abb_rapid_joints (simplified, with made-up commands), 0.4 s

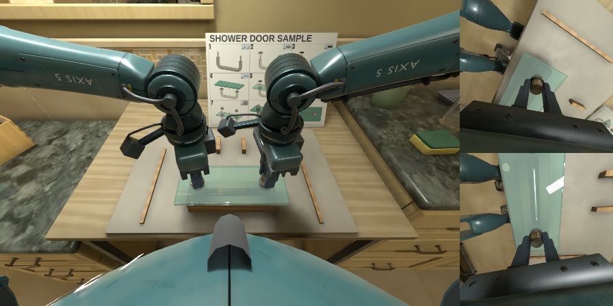R joints 116 29 -111 122 -74 72 -14, 340 -80 119, -1 0 -100, 98 18 -1, 25. L joints 107 30 -103 122 -78 79 -164, 340 72 118, -1 0 -100, 96 29 -1, 24. Torso joints 325. Base. Head 0 48. Camera 108 0 451, 67 0 -74, 0 -100 0
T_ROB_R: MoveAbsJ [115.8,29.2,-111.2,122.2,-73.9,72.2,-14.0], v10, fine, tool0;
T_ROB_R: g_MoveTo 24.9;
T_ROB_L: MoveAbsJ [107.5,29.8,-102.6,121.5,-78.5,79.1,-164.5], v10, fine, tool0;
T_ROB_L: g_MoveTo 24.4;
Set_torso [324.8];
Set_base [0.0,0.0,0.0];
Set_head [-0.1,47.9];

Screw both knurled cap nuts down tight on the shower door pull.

T_ROB_R: MoveAbsJ [120.5,27.5,-115.9,122.5,-71.4,68.0,34.9], v50, fine, tool0;
T_ROB_R: g_MoveTo 16.9;
T_ROB_L: MoveAbsJ [110.4,29.3,-105.5,121.5,-76.8,76.6,-124.9], v30, fine, tool0;
T_ROB_L: g_MoveTo 39.4;
Set_torso [323.8];
Set_base [-0.2,0.0,0.0];
